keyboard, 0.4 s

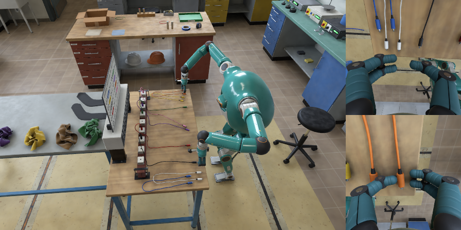R 91 1301 1643, -1 100 0, -11 0 99, 24, tips 0 -21 129, 12 20 130, -12 20 130. L 160 1178 780, 0 100 0, -7 0 100, 24, tips 0 21 130, 12 -20 131, -12 -20 130. Base. Camera 1300, -1 70 71, 100 1 0

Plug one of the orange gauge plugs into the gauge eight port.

R> a1 x10 thumb 0 5 0 index 0 -5 1 middle 0 -6 -1 L> x1
